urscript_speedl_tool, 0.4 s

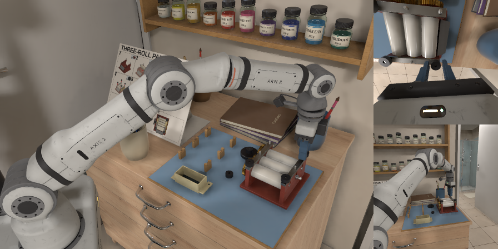R 296 605 711, 1 100 0, 49 -1 87, 32. Camera 722, -4 57 82, 100 7 0

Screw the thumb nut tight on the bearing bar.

speedl(in_tool([0.000, -0.002, 0.002, 0.01, 0.01, -2.19]), a=5)
rq_move(182)
